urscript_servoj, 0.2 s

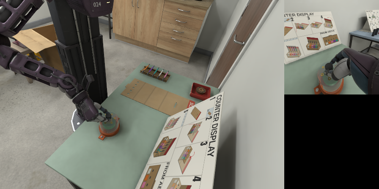R joints -13 59 -32 109 -24 -27 139, 402 -251 85, 42 57 -70, 81 -59 1, 9, tips 16 25 104, 14 54 105, 5 38 52, -9 36 47, -18 35 43. Torso joints 757. Base. Camera 709 -489 598, -39 60 -70, 78 62 10
servoj([-0.2320, 1.0286, -0.5512, 1.8977, -0.4217, -0.4627, 2.4243])
rq_move(228)
set_thumb([0.016, 0.025, 0.104])
set_index([0.014, 0.054, 0.105])
set_middle([0.005, 0.038, 0.052])
set_ring([-0.009, 0.036, 0.047])
set_little([-0.018, 0.035, 0.043])
set_torso([0.757])
set_base([0.000, 0.000, 0.0000])

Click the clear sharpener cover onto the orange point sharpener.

servoj([-0.2309, 1.0528, -0.5571, 1.9301, -0.3906, -0.4893, 2.4153])
rq_move(255)
set_thumb([0.017, 0.061, 0.084])
set_index([0.021, 0.016, 0.083])
set_little([-0.018, 0.035, 0.042])
set_base([0.000, 0.000, -0.0001])
